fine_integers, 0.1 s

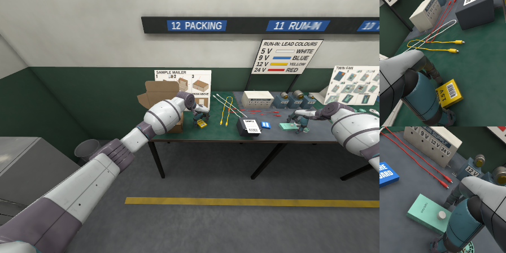R 807 -715 20, 0 0 -100, 100 5 0, 54, tips 22 7 153, 22 108 154, 8 54 93. L 845 -80 20, 0 0 -100, -56 83 0, 49, tips 22 -10 153, 22 -105 154, 9 -54 93. Base. Head 0 46. Camera 194 0 647, 70 0 -72, 0 -100 0
80684,-71452,1977,21640,22738,-36,5374,2176,713,15293,2156,10820,15412,816,5433,9330,84483,-7988,2000,9229,-29997,-55,4916,2189,-999,15321,2172,-10472,15435,857,-5438,9334,0,0,0,19,8024

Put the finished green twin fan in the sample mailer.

80715,-71463,1958,21660,22708,-22,4864,2176,1213,15293,2156,10220,15412,818,5422,9370,84498,-7960,1825,9236,-29984,-129,4532,2189,-1399,15321,2172,-10072,15435,834,-5440,9369,12,-5,2,26,8025
